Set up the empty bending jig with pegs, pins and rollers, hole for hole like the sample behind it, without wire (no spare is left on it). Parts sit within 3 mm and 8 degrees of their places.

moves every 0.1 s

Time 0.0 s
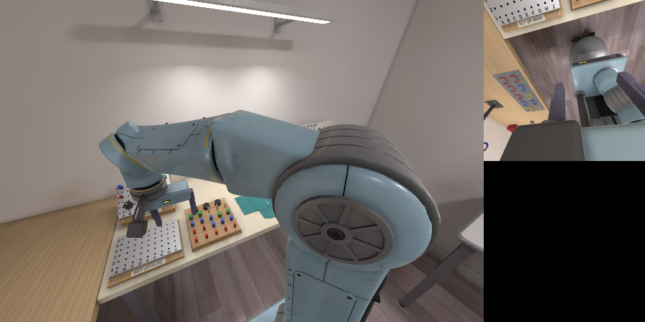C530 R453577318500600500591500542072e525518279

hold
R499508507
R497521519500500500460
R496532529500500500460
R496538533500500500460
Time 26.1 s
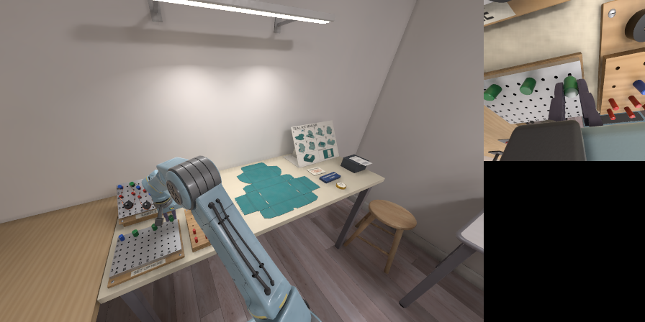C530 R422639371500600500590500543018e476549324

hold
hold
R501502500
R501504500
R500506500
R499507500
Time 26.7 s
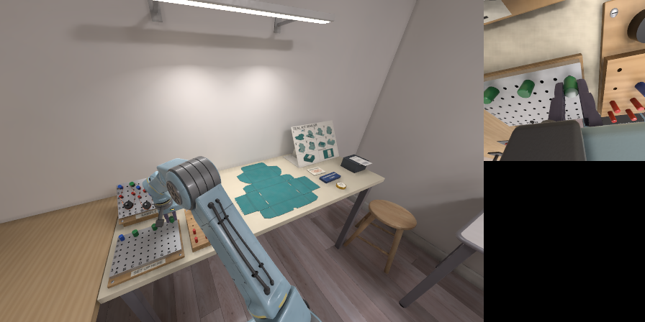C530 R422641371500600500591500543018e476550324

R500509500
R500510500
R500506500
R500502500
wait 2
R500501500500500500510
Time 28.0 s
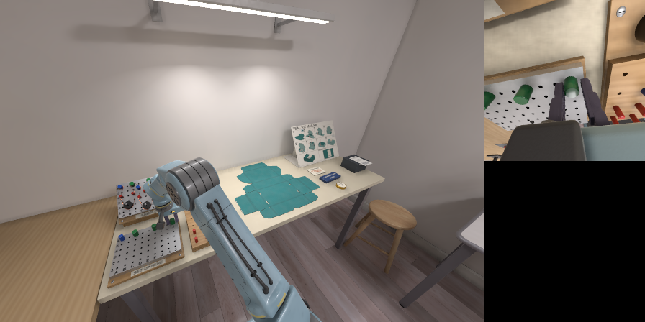C530 R422644371500600500591500543023e475551325

R499477500
R509475500
R525482501
R538490502
R542496502
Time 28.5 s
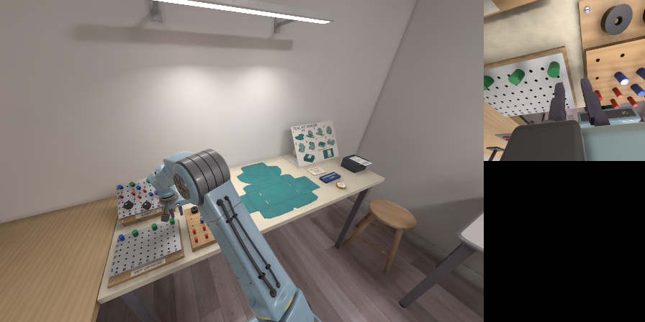C530 R431634372500600500590500543023e483543322

R542499502
R542501502
R539503502
R531506502
R520510501
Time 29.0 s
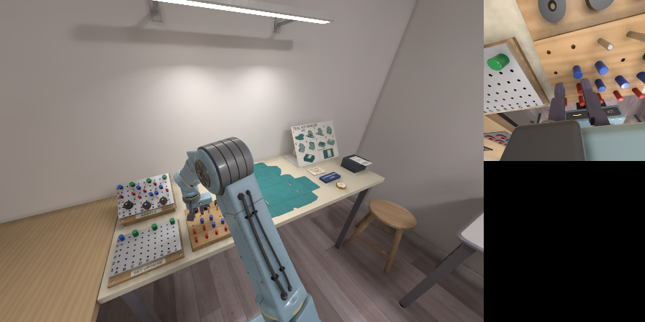C530 R453635373500600500590500543023e495536321

R508510500
R501508500
R500505500
hold
hold
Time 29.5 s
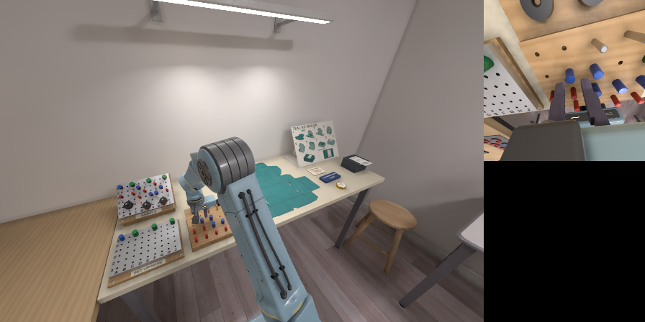C530 R455638373500600500590500543023e495537322

hold
R500508500
R500516500
R501516501
R501511501500500500477
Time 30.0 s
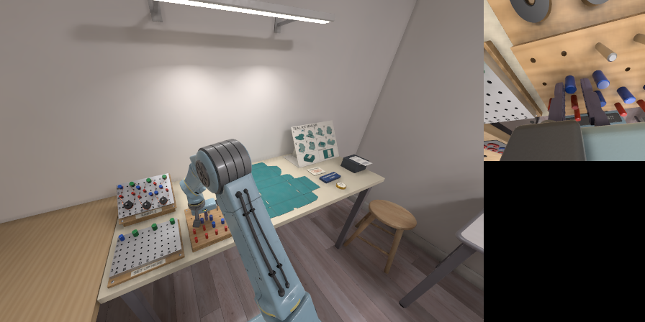C530 R455643373500600500590500543023e493539324

R501505500
R501502500
hold
R501499500
R500492500
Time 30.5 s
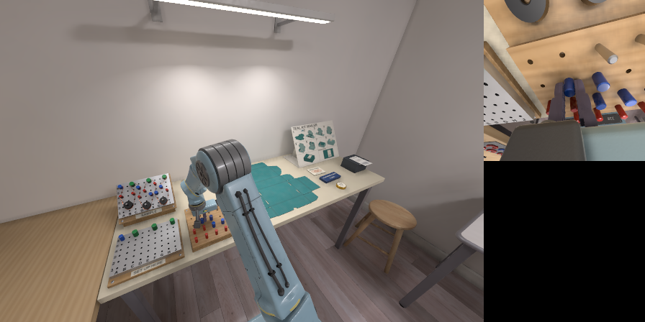C530 R456645373500600500591500543014e493539325

R498484500
R487477496
R474476491
R462483487
R454492485
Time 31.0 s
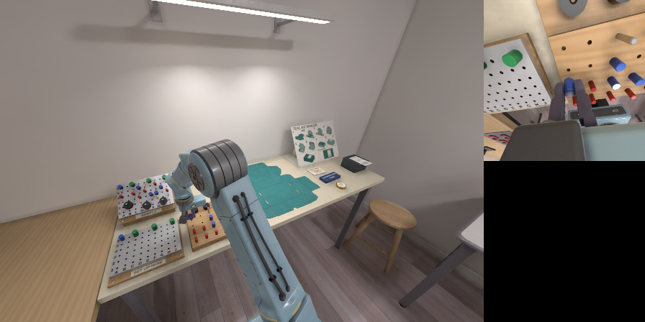C530 R443634369500600500591500543014e491538320

R450498483
R451500483
R451500483
R450500483
R451501483
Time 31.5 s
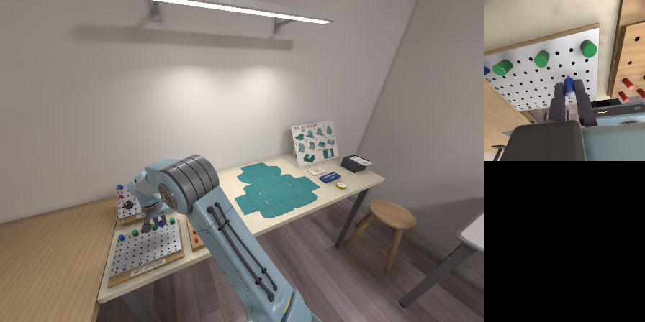C530 R418634360500600500591500542014e476545317

R452502484
R457505485
R467509489
R482510494
R494509498
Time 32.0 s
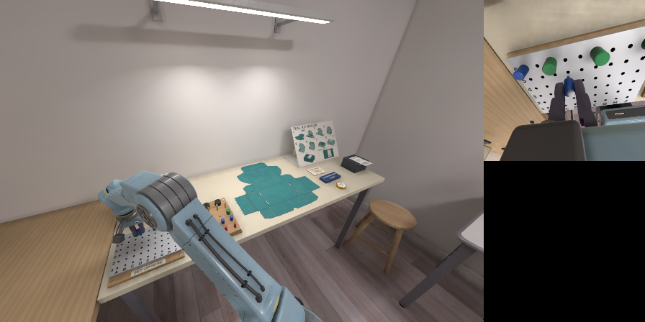C530 R398637353500600500590500543014e464555315

R500506500
R501504501
hold
R500500500
hold
R500500500
hold
R500502500
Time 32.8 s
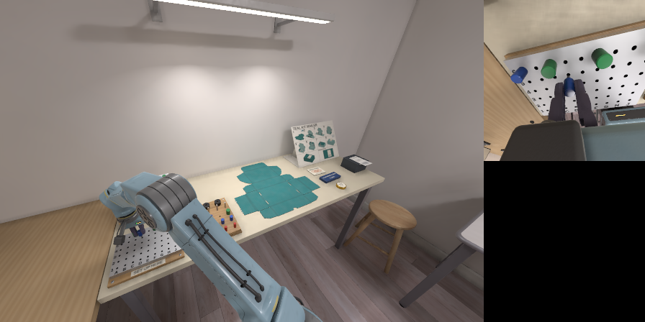C530 R398639353500600500591500543014e463556315

R500504500
R500505500
R500506500
R500509500
R500510500
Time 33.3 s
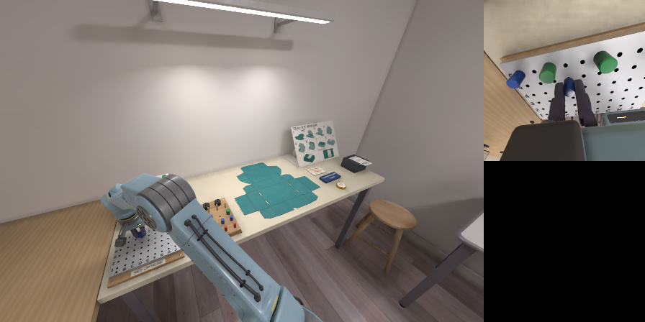C530 R398642353500600500591500543014e462557316

R500506500
hold
hold
R500501500500500500510
R500501500500500500505
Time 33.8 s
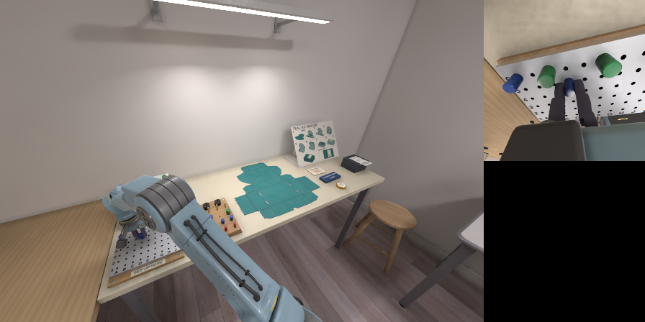C530 R398644353500600500590500543017e462558316

hold
hold
hold
hold
R500498500
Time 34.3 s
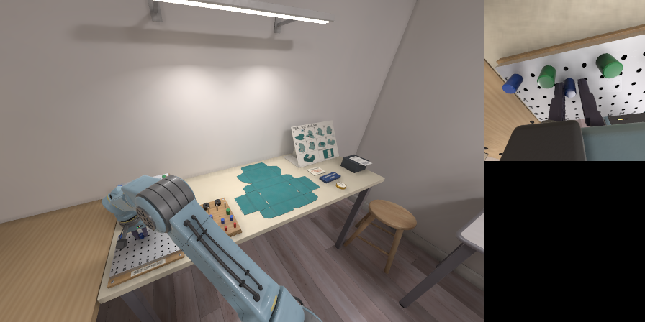C530 R398644353500600500590500543019e462558316

R499495500
R499488499
R499477499
R511474501
R532482504
